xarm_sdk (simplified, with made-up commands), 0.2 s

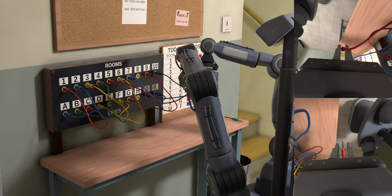R 385 -58 201, -6 22 -97, -97 -25 0, 25. L 376 -20 214, 11 -46 -88, 97 25 0, 12. Base. Camera -703 1314 630, 70 -67 -24, -69 -72 0
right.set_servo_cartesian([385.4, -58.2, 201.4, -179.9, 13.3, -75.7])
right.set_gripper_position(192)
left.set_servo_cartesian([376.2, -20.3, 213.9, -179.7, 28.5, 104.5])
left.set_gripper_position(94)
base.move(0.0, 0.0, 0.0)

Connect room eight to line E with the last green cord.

right.set_servo_cartesian([386.0, -67.3, 205.8, -179.9, 13.3, -75.7])
left.set_servo_cartesian([376.9, -18.8, 216.2, -180.7, 29.1, 106.1])
left.set_gripper_position(2)
base.move(0.1, -0.1, 0.0)
